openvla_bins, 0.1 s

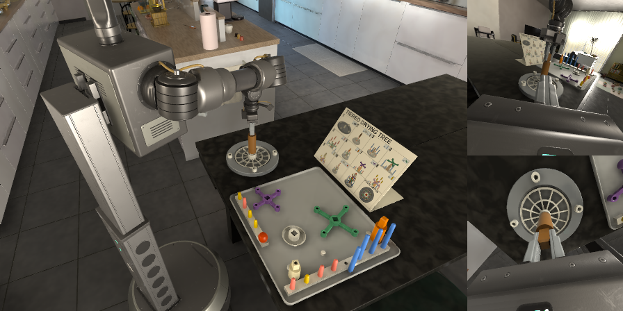R 86 -116 1359, 5 77 63, 4 63 -77, 18. L -149 -212 1469, 88 26 -39, -47 59 -66, 0. Base. Camera 1753, -5 -77 -64

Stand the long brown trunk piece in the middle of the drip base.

128 128 129 128 128 128 1 128 128 128 128 128 128 1 128 128 128
